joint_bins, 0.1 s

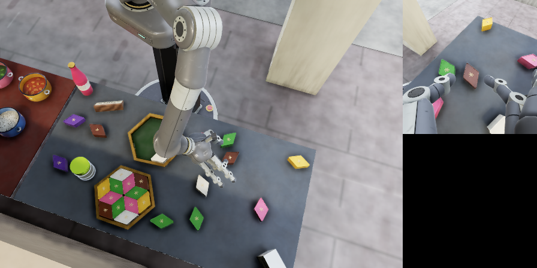R joints -71 72 -26 101 -60 -81 130, 237 505 906, -54 47 -70, 66 75 0, 60, tips 0 -43 176, 30 124 157, 0 41 178, -30 124 157. Torso joints 971. Camera 628 681 2034, -33 -23 -92, -60 80 2

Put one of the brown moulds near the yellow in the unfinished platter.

127 132 128 116 118 124 133 102 128 128 128 128 128 128 128 128 128 128 128 128 128
